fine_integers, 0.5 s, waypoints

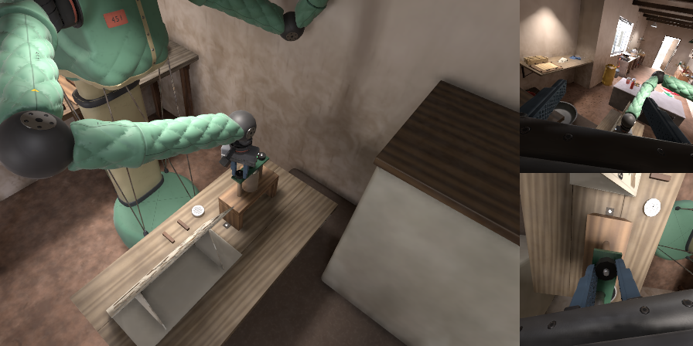R 655 -40 250, 0 0 -100, -94 -35 0, 28. L 702 409 856, 41 -91 -7, -91 -42 -1, 110. Camera 1096 -593 1084, -35 54 -76, 79 60 6
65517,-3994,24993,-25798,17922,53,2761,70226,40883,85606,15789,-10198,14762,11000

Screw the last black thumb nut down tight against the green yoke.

65548,-4086,25056,-22735,21737,55,31,70236,40872,85538,15777,-10187,14755,11000
